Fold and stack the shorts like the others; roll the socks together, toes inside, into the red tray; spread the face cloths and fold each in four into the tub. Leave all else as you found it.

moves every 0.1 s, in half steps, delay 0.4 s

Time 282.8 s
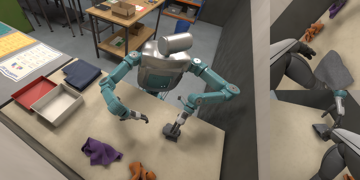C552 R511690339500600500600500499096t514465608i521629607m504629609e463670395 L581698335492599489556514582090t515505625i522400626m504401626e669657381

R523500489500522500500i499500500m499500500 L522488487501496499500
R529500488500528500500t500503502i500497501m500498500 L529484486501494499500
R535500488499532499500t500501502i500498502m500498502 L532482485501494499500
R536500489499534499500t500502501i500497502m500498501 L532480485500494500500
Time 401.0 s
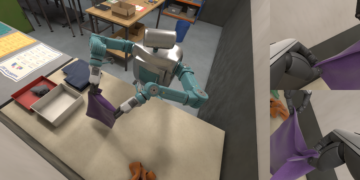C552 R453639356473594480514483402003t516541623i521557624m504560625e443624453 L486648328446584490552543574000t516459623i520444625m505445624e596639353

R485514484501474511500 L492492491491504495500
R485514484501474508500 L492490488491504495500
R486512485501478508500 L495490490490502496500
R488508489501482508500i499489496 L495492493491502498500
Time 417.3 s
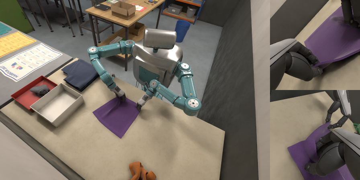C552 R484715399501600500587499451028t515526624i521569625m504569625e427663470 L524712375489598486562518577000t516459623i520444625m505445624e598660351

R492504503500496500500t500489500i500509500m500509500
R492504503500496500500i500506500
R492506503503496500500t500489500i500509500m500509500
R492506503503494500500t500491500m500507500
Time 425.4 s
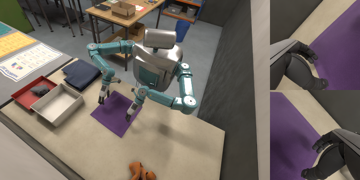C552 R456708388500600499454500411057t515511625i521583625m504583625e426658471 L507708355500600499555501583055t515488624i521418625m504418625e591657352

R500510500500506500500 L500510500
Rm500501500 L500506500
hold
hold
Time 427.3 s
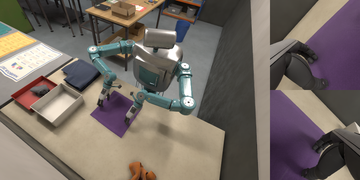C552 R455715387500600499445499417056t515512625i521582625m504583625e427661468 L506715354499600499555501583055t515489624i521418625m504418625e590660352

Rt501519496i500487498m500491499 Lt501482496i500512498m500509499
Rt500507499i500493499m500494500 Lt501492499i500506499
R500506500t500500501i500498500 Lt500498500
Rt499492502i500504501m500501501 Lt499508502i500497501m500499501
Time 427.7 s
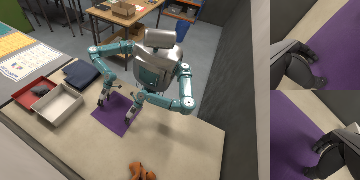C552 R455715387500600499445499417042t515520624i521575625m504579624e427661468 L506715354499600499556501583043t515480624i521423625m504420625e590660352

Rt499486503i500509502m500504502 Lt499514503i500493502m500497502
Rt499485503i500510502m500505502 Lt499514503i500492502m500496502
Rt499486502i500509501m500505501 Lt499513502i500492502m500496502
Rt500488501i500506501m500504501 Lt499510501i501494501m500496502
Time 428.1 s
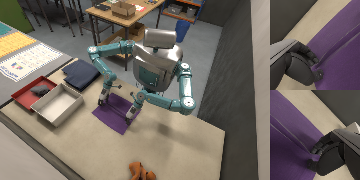C552 R455716387500600499445499417018t516535621i521565623m504571624e427661468 L506715354499600499556501583020t516466622i521433623m504429623e590660352

Rt500490501i500504501m500504501 Lt500508500i501495500m500496501
Lt500506500m500496501
hold
Ri501501500 Lt500502500i500499500m500496501
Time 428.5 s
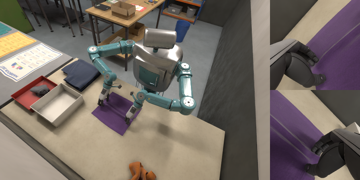C552 R455715387500600499445499417038t515521624i521575625m504574625e427661468 L506715354499600499556501583038t515480624i521426626m504427625e590660352

Rt500504500i500497500m500499500 Lt500499500m500499500
Rt501515498i500491498m500495499 Lt501489499i499506500m500503500
Rt502524495i500485497m500492498 Lt502480497i499512498m500506499
R499506501t502526494i500484496m500491498 Lt502475494i499516497m500508498
Rt501519494i500487497m500492498 Lt502479495i500514497m500509498
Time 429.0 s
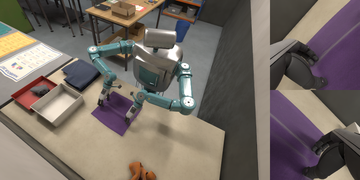C552 R455715387500600499445499417047t515515625i521577626m504577625e427661468 L506715354499600499556501583046t515485624i522422625m504425625e590660352

R500506500t500509498i499493499m500495500 Lt501486496i500510498m500508499
Rt500500501i499496500 L500506500t500497500i500504499m500504500
Rt499495503i500499501m500500501 Lt499503502i500501500m500502501
Rt500494503m500500501 L500508500t499505502i500500501
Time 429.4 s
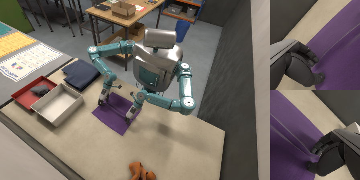C552 R455716387500600499445499417017t516535621i521564623m504569624e427661468 L506715354499600499556501583023t516469622i521433624m504430624e590660352

R499508501t500495502i500500501 Lt499506502i500499501m500501501
Rt500496502i500501501m500499501 Lt499505502i500498501
Rt499496501 Lt499505502m500500502
Ri500502501m500500501 Li500497501
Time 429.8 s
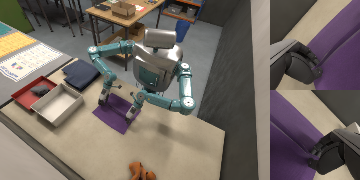C552 R455716387500600499445499417011t516537621i521561624m504565624e427661468 L506716354499600499556501583009t517461621i521438623m504437623e590660352

Rt500494501i500504501m500502501 Lt499505501i500496501m500497501
Rt500492502i500506501m500503501 Lt499507501i500495501m500495501
Rt500492502i500507501m500504501 Lt499507501i500495501m500494501
Rt500492502i500507501m500504501 Lt499507501m500494501
Rt500493501m500504501 L501508499t500507501i501496501m500494502
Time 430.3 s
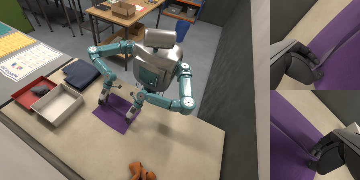C552 R455716387499600499445499417014t515534623i521561624m504564625e427661468 L505715354499600499556501583015t516467623i521437624m504438624e590660352

Rt499493501i501504501 Li501496501
R500508500t499493500m500503500 Lt500506501m500495502
Rt500501500i500499500m499500500 Lt500498500i500501500m500499501
Rt501509498i500495498m500497499 Lt501488497i499507498m500503499
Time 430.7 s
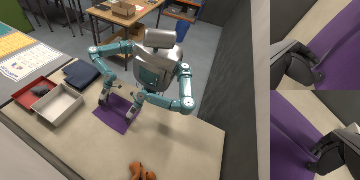C552 R455715387500600499445499417023t515529624i521567625m504567625e427661468 L506715354499600499556501583023t515472624i521434625m504434624e590660352

Rt501518496i499490497m500494499 L501508501t502479494i499513496m500506498
Rt502524493i499486496m500492498 Lt502478493i499513496m500507498
Rm500494498 L500506500
Ri500491498m500495499 Li500508498m500504500
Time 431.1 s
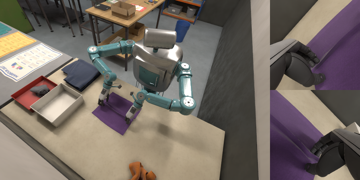C552 R455715387500600499445499417027t515526624i521568626m504568625e427661468 L506715354499600499556501583027t515475624i521432625m504432625e590660352

L501506499t500490497
R499506501 L501508499t500489496i500509497m500504499
R500508503t500507498i500494499 Lt500490497i500509498m500504499
Rt500504499i500496499m500498500 Lt500493499i500507499m500503500
Rt499501500i500498499m500499500 Lt499497500i500504500m500502501
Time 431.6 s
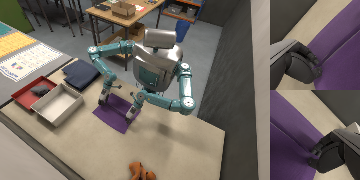C552 R455716387500600499445499417006t516540622i521561624m504562624e427661468 L506716354499600499556501583005t517460621i521440623m504438623e590660352

Rt499499501i500499500m500500501 L501510501t499499500i500503499
Rt500503499i500496499m500498500 Lt499497499i500504499m500503500
Rt500509497i500492498m500496499 L501510501t499498500i500503499m500502500
R500510500t501515494i500488496m500494498 Lt499492498i500507498m500504499
Rt501516494 Lt500484494i499512496m500506498
L503508500m500507498
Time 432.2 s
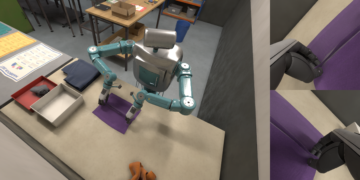C552 R455716387499600499445498417008t516539622i521561624m504562625e427661468 L506715354499600499556501583006t517461622i521441624m504439624e590660352

R500508503t501516494i499489496m501495498 Lt501484493i499512495
Ri499488496m501494498 Lt501484493i499512495
Lt501483493i500513495
R500508500
L501510499m501507497
Rt501516494
Ri500487496m500494498 L500508500
hold
Rt501517493
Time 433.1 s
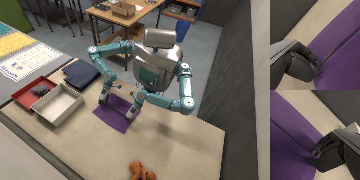C552 R455716387499600499445499417005t516540622i521560624m505560624e427661468 L506715354499600499556501583004t517460622i522442624m504440625e590660352

Ri499487495m500493498
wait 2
R499506501t501518493m500493497 L500506500
R499502501 L500502500500500500500
R500494500501500501500i499486495 L500494500
R500484500499500501500 L500484500499500501500
R500472500t501518492 L500472500
R499464499499500501500 L499466499497498500500
R499462499497498503500t501519492 L499464499496498502500
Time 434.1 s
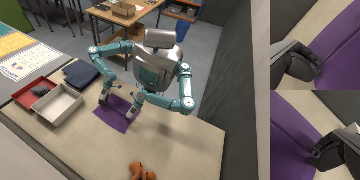C552 R455715387500600499445499417004t517540623i521559625m504559625e427661468 L506715354499600499556501583003t518460622i522442624m505440624e590660352

R498462496495498506500 L498462496493500505500
R497460495492500506500 L497460495492500506500
R497460492490500505500 L494460492492500506500
R494462489493500505500 L492462491493500505500
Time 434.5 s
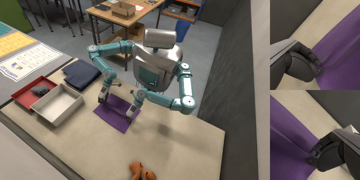C552 R455709387498600498445497417004t517540623i521560625m504559625e427659469 L505709353499600497555503583003t518460623i522442624m505440625e590658352

R492462488493500505500i499485494 L492462488492500503500e500476500
R494462486492500506500m501493497e500478500 L492464488492500503500
R492464488492500506500 L491464486492500506500
R492464485492500506500 L491464486492500506500
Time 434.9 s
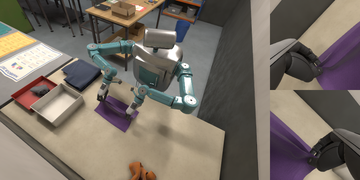C552 R454701385494600492446490417004t517541623i521560625m504559625e427656469 L504701352494600492555510583003t518460622i522442624m505440625e590655352

R489466482492500503500 L491466484492500506500
R488468481490500505500 L488468481490500505500i498513495
R486470480489500506500 L487470478489500506500
R486472477488500508500 L486472477488500508500t500483493
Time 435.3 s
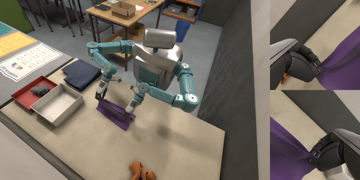C552 R452693382490599487446484417004t517541623i521560625m505559625e427652469 L502693349491599486554516582003t518460622i522442625m505440625e590650352

R484474475489500509500 L484474475491500508500
R483476474491500508500 L483476474491500508500
R484478473489500506500 L483478474489500506500m500508497
R483480471489500506500 L483480471489500506500
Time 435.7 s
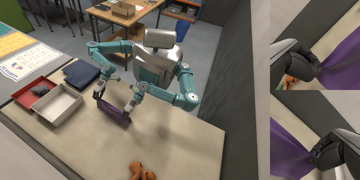C552 R450686378486597480447476419004t517541623i521560625m505560625e427650468 L500686345487597479554525581003t517459622i521442625m505440625e590648352

R483484471490500505500 L483482471492500506500e496492502
R483486474492500506500 L484486473492500506500i500514495
R486488477493500505500 L486488477493500505500
R489492482495500503500 L489492482495500503500
